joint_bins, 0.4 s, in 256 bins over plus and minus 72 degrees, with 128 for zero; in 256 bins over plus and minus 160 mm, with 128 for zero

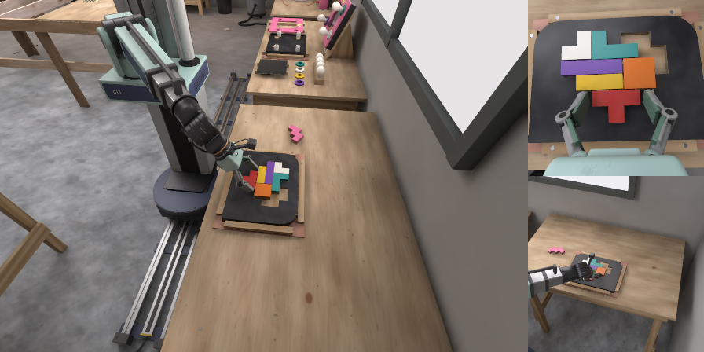R joints -43 80 45 49 30 -58 -58, 448 506 39, 0 58 -81, 100 0 0, 85. Torso joints 647. Camera 977 604 642, -67 -8 -74, -11 99 0

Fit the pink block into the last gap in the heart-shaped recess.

117 134 117 117 117 132 152 183 128
